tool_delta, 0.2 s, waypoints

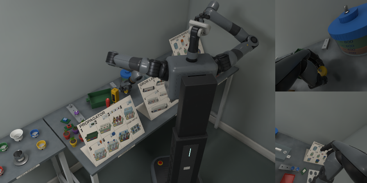R 456 847 1789, 0 100 0, -38 0 93, 70, tips 17 -13 122, 29 104 124, 6 44 75, -13 40 66. L -116 1332 1619, 0 100 1, 97 1 -26, 29, tips 17 -22 123, 25 -68 125, 6 -67 124, -13 -40 62. Base. Camera 1366, -1 64 77, 100 1 0

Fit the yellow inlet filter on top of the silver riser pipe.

R500500500500500499501t501500500i500502500m500500500r500500500 L500500479500500500486t502487497i499507498m500506498r500499495 B500500500
